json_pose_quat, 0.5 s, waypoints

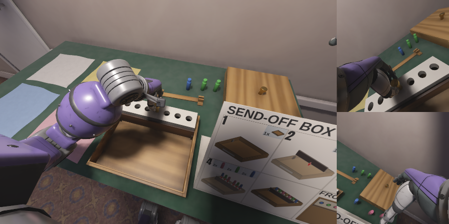R 447 -208 1143, 0 0 -100, 100 0 0, 96, tips 15 -12 123, 21 106 124, 4 106 125, -13 107 122. L 431 157 895, 3 -1 -100, -100 -3 -3, 16, tips 15 -29 124, 24 -62 126, 6 -58 125, -10 -43 56. Base. Head 18 55. Camera 166 22 1265, 54 18 -82, 31 -95 0
{"right": {"position": [0.447, -0.208, 1.143], "rotation": [0.001, -0.707, -0.707, -0.001], "gripper": 0.096, "thumb": [0.015, -0.012, 0.123], "index": [0.021, 0.106, 0.124], "middle": [0.004, 0.106, 0.125], "ring": [-0.013, 0.107, 0.122]}, "left": {"position": [0.431, 0.157, 0.895], "rotation": [0.005, -0.719, 0.695, -0.014], "gripper": 0.016, "thumb": [0.015, -0.029, 0.124], "index": [0.024, -0.062, 0.126], "middle": [0.006, -0.058, 0.125], "ring": [-0.010, -0.043, 0.056]}, "base": [0.000, 0.000, 0.000], "head": [0.315, 0.962]}

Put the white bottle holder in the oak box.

{"right": {"rotation": [0.002, -0.707, -0.707, 0.000]}, "left": {"position": [0.430, 0.157, 0.882], "gripper": 0.001, "thumb": [0.018, -0.053, 0.116], "index": [0.021, -0.047, 0.121], "middle": [0.006, -0.050, 0.122], "ring": [-0.010, -0.042, 0.056]}}
